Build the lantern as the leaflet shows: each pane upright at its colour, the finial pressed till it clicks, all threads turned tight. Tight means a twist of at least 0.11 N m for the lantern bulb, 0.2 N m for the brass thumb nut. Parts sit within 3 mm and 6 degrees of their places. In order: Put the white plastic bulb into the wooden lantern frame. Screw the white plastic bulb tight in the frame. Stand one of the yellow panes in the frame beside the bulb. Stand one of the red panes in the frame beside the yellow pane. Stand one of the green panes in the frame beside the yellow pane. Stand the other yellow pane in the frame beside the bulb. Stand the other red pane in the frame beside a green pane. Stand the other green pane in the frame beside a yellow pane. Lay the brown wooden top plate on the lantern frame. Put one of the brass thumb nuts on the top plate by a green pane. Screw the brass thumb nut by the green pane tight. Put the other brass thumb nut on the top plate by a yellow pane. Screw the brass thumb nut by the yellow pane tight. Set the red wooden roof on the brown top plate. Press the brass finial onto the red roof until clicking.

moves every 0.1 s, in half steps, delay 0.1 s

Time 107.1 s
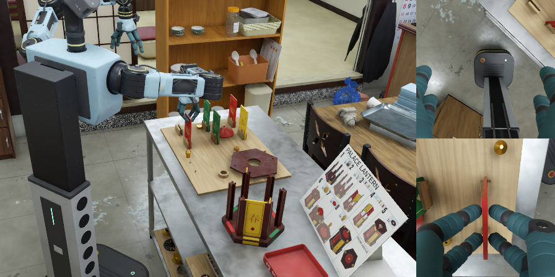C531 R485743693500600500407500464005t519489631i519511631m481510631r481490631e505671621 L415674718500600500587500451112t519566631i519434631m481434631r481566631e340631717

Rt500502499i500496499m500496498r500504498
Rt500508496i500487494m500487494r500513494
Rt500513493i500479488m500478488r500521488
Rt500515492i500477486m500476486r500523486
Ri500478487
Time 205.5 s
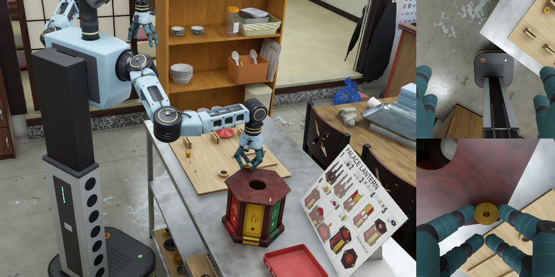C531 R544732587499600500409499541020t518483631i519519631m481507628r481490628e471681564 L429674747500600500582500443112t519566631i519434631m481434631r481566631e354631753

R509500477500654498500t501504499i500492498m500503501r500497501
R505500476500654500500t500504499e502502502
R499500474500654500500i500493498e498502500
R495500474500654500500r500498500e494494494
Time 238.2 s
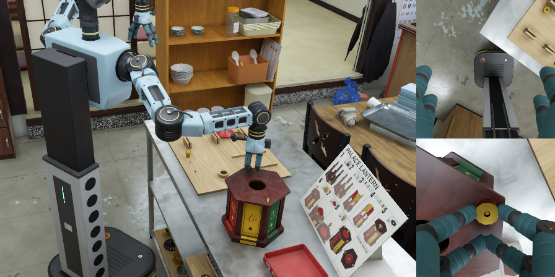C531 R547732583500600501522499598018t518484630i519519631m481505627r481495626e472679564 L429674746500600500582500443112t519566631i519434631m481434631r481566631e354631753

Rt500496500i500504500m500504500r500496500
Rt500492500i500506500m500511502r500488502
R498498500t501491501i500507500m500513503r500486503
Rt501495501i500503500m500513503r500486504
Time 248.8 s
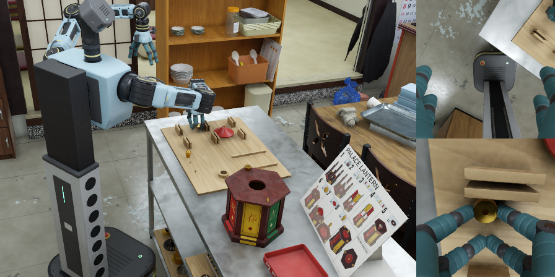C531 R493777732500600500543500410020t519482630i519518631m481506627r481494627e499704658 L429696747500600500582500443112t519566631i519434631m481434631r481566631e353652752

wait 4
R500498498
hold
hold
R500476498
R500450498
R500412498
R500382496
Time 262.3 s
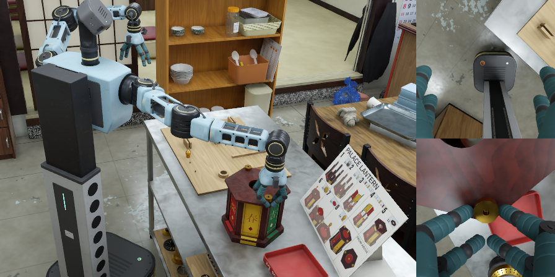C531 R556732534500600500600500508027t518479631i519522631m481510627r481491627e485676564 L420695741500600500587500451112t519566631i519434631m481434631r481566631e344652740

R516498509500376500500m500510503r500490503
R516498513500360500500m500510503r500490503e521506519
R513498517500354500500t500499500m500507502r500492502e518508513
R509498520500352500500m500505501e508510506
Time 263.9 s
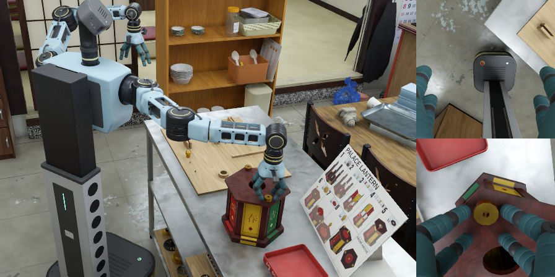C531 R556732544500600500401500486031t518476631i519524631m481523631r481477631e481678561 L420695741500600500587500451112t519566631i519434631m481434631r481566631e344652740

R479498485500352500500e482504491
R481498483500352500500e486504493
R487498481500352500500e496508496
R491498478500354500500
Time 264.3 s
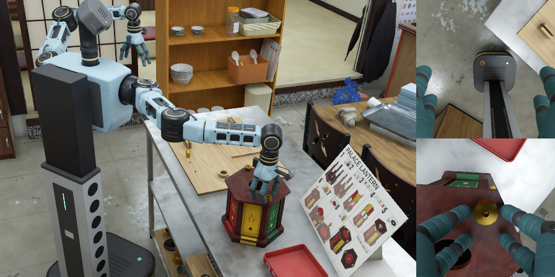C531 R552732542500600499445500416031t518476631i519524631m481523631r481477631e477678559 L420696741500600500587500451112t519566631i519434631m481434631r481566631e344653740

R495498476500354500500
R499500476500352500500
R503500478500354500500e516502509
R507498482500368500500e520506511
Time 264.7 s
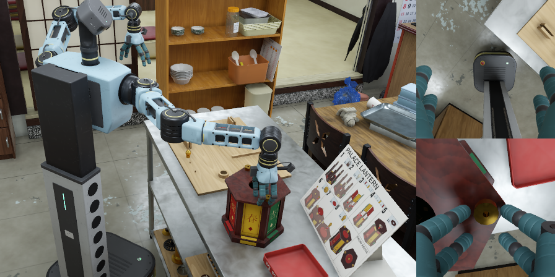C531 R552732538500600500526500404031t518476631i519524631m481523631r481477631e477678559 L420695741500600500587500451112t519566631i519434631m481434631r481566631e344652740

R509498486500388500500t500504500i500496500m500495500r500505500e524508511
R506498492500426500500
Rt500504500i500496500m500495500r500505500
Rt500504500i500496500m500496500r500504500
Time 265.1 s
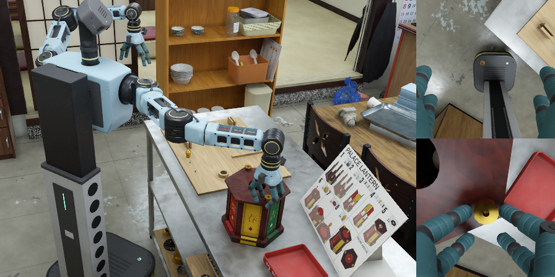C531 R553732536500600501580500441026t518479631i519521631m481520631r481480631e480679560 L420695741500600500587500451112t519566631i519434631m481434631r481566631e344652740

Rt500502500i500500501m500499500r500501500
Rt500504499i500493498m500493498r500507498
R496498500500506500500t500508497i500485495m500487495r500513495
R492498502500534500500t500511495i500479491m500482492r500518492
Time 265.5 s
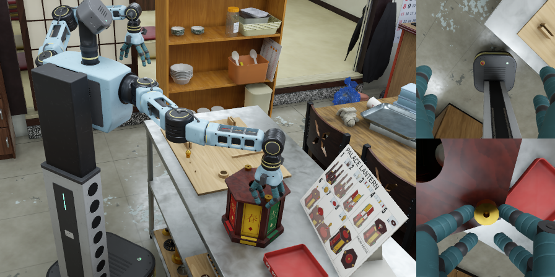C531 R553732536500600500584500446023t518482631i519520631m481517631r481483631e481679560 L420696741500600500587500451112t519566631i519434631m481434631r481566631e344652740

R488498506500566500500i500481492
R486498511500602500500t500512496i500480492m500490496r500510496
R485498517500626500500m500492497
R489496522500640500500e488502494
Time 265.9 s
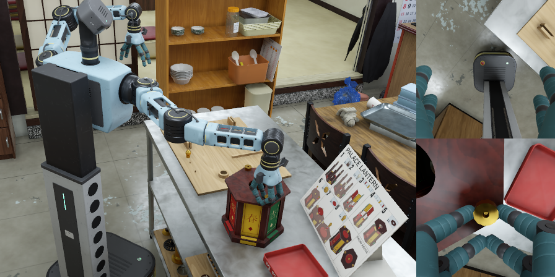C531 R552732537500600500563500422020t518483630i519518631m481506627r481494627e479678560 L420696741500600500587500451112t519566631i519434631m481434631r481566631e344652740

R493496524500646500500
R497498524500648498500
R501498522500648498500
R507498522500650498500
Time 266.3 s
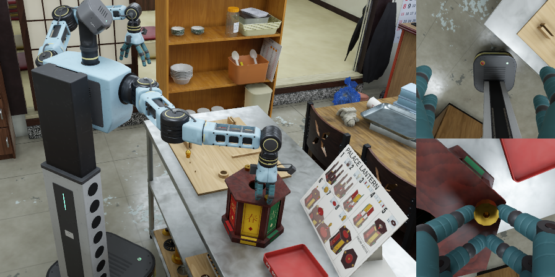C531 R552732540500600500487499401020t518483630i519519631m481506627r481494627e477678558 L420695741500600500587500451112t519566631i519434631m481434631r481566631e344652740

R511498518502650500500e518502509
R515496515502650500500e522502513
R518496511502648500500e525502515
R520498507500648500500e529504515
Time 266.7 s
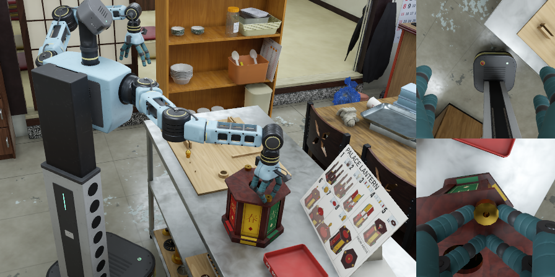C531 R554732543500600500416500445020t518483630i519519631m481506627r481494627e479677559 L420695741500600500587500451112t519566631i519434631m481434631r481566631e344652740

R520498501500650500500
R520498497500650500500
R518498491498650500500
R517498487498648500500
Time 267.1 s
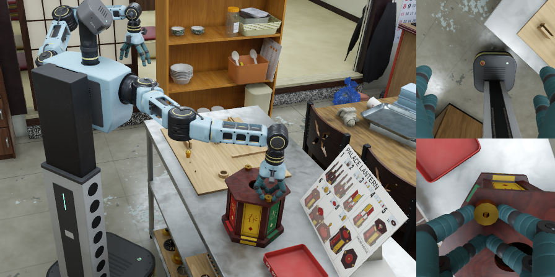C531 R557732544499600500404499528020t518483630i519519631m481506627r481494627e483677562 L420695741500600500587500451112t519566631i519434631m481434631r481566631e344652740

R513498484498648500500e527502521
R509496480500648498500e523504517
R505496478500650498500e517504515
R499498476500650500500e518504513
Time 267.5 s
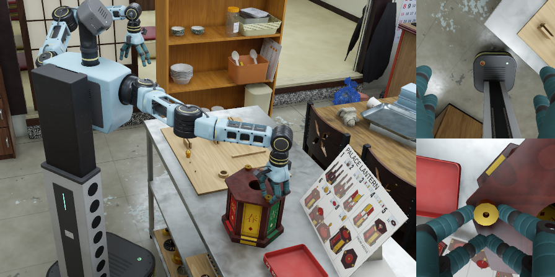C531 R560732541499600500458500591020t518483630i519518631m481506627r481494627e488677565 L420696741500600500587500451112t519566631i519434631m481434631r481566631e344653740

R495498476500650500500
R489498478500648500500
R485498479500648500500
R481498483500650500500
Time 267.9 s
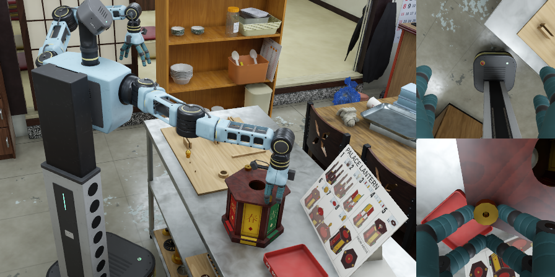C531 R560732538500600500541500591020t518483630i519518631m481506627r481494627e489677566 L420695741500600500587500451112t519566631i519434631m481434631r481566631e344652740

R478496487500646500500e480498487
R478496491500634500500e481502485
R480496495500612500500
R484496497500574500500
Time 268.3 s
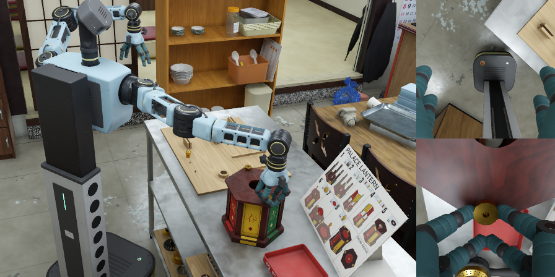C531 R557732535500600500595500531020t518482630i519518631m481506627r481494627e486677564 L420696741500600500587500451112t519566631i519434631m481434631r481566631e344652740

hold
hold
hold
R496498500502502500500
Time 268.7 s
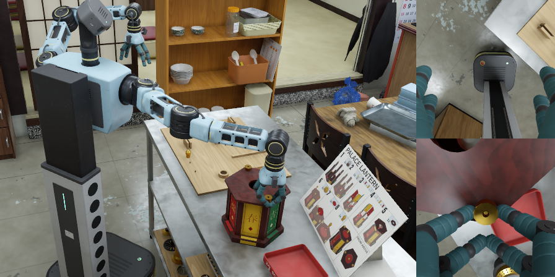C531 R556732535500600500600500499020t518482630i519518631m481506627r481494627e484677563 L420695741500600500587500451112t519566631i519434631m481434631r481566631e344652740

hold
hold
hold
Rt500506498i500490497m500496498r500504498
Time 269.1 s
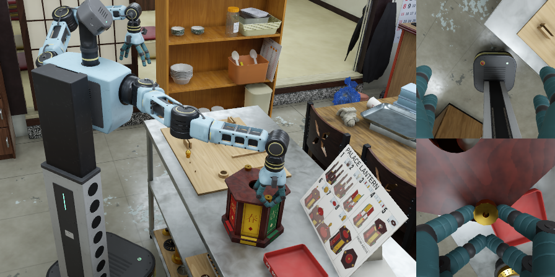C531 R556732535500600501600500498020t518482630i519518631m481506627r481494627e485677563 L420695741500600500587500451112t519566631i519434631m481434631r481566631e344652740

Rt501500500i500501500m500499500r500499500
Rt500498500i500502500m500502500r500498500
R498498498500494500500t500496500i500504500m500504500r500496500
R502498500500468500500t500494500i500505500m500510501r500490501
R508498500500434498500m500512502r500488502
R514498505500398498500t500498501i500501500m500511503r500488503
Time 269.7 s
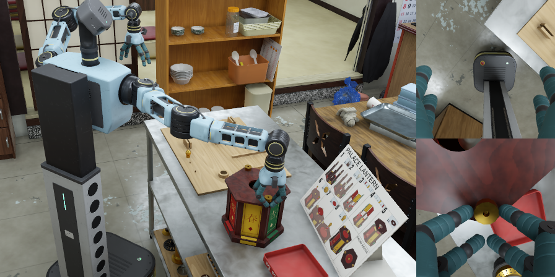C531 R556732535500600501600500503028t518478631i519522631m481510628r481490628e485677563 L420695741500600500587500451112t519566631i519434631m481434631r481566631e344652740

R518498507500374500500m500508502
R516498511498360500500t500501500m500505502r500495502
R513498517498354500500m500503501r500497501
R511498518500352498500e508504508
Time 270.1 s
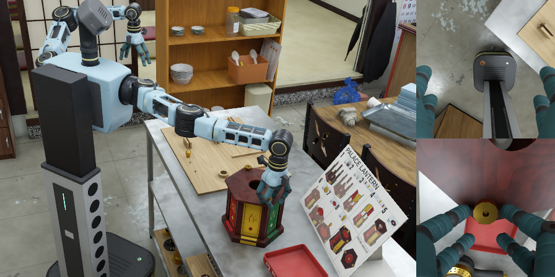C531 R559732536500600501578500563032t519476631i519524631m481521630r481479631e489677566 L420696741500600500587500451112t519566631i519434631m481434631r481566631e344652740

R507498522500350500500e504506504
R501498522500350500500m500501500e496506498
R497498522500350500500e488502494
R491498522500350500500e484504487
